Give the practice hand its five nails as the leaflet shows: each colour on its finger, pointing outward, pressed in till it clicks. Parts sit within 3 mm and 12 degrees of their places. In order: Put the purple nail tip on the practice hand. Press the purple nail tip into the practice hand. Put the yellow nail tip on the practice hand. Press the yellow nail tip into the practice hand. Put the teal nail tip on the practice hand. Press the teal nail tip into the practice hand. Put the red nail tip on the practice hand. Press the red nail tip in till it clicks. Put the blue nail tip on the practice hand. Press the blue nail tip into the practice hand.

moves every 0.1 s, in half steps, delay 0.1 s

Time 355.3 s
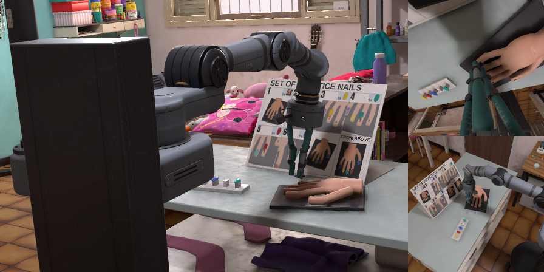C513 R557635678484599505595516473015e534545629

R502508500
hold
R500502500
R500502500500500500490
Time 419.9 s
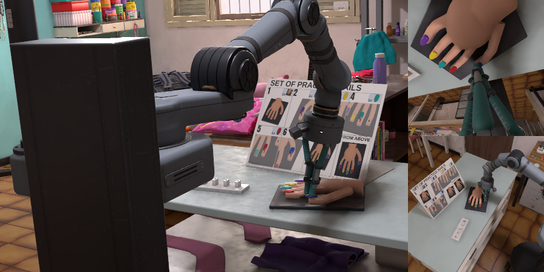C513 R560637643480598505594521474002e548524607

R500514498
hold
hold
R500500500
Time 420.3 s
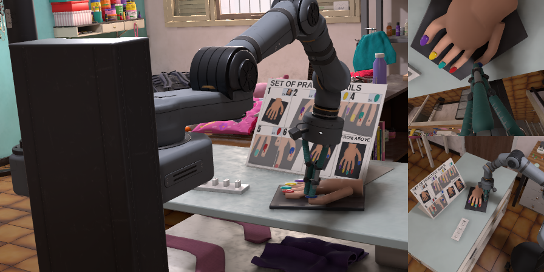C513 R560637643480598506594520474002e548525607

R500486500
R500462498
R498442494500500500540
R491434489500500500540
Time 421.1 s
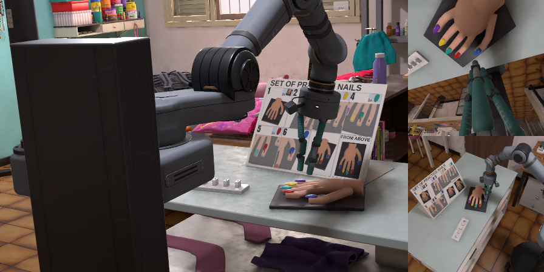C513 R557619639481598506595520475023e543509600

R472456468498500502540
R476470472498500502540
R480482479500500502540
R489492489500500502540
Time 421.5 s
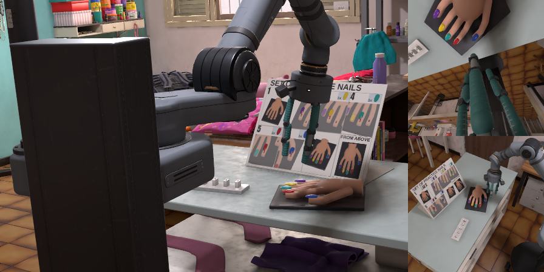C513 R551609632481598505595520474059e538499593

R496498494498500500540
R500502500498500500540
R500502502500500500540
R500500500500500500533
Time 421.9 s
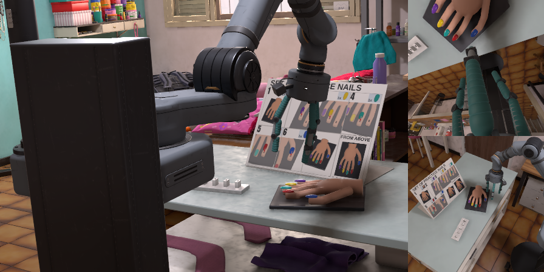C513 R550608631481598505595520474095e537497592

hold
hold
hold
hold
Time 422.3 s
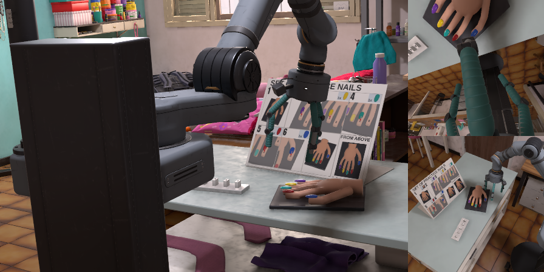C513 R550608631481598505595520474128e537497592

hold
hold
hold
hold
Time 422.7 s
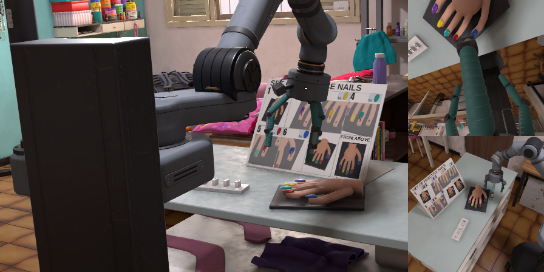C513 R550608631481598505595520474128e537497592

hold
hold
hold
hold
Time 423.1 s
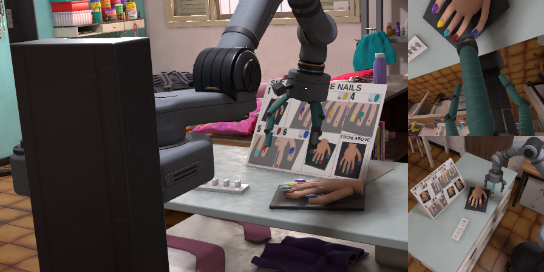C513 R550608631481598505595520474128e537497592

done
